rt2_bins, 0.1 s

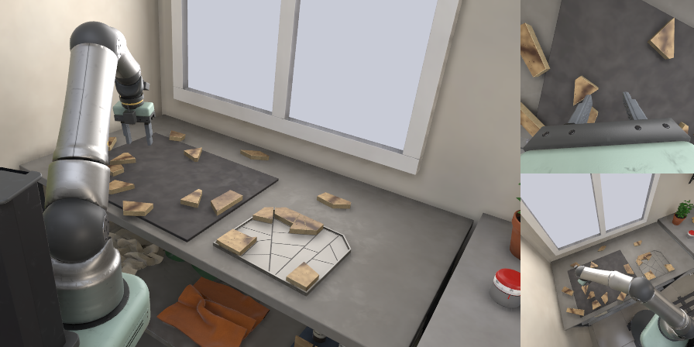R 652 182 92, 11 -5 -99, 8 -99 6, 56. Base. Camera -553 -440 685, 87 17 -46, 22 -97 6

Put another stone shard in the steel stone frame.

0 136 146 129 128 127 133 124 128 128 128
